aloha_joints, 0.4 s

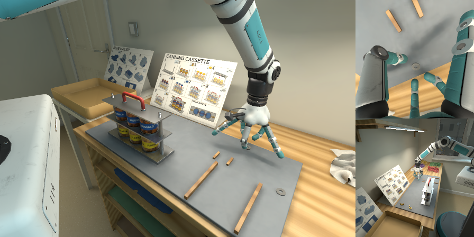R joints -8 60 72 0 48 -19, 702 90 866, -2 0 -100, 89 45 -2, 48, tips 0 -38 139, 113 -36 129, 17 24 133, -17 23 133, -110 -35 132. Torso joints 753. Base. Camera 227 -247 1252, 43 76 -48, 87 -49 -1
[-0.138, 1.046, 1.265, -0.001, 0.845, -0.331, 0.30, 0.000, -0.038, 0.139, 0.113, -0.036, 0.129, 0.017, 0.024, 0.133, -0.017, 0.023, 0.133, -0.110, -0.035, 0.132, 0.753, 0.000, 0.000, 0.000]

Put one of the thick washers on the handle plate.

[-0.139, 1.067, 1.237, -0.002, 0.839, -0.277, 0.23, 0.000, -0.032, 0.135, 0.111, -0.036, 0.131, 0.014, 0.020, 0.131, -0.013, 0.018, 0.131, -0.112, -0.036, 0.130, 0.753, 0.000, 0.000, 0.000]
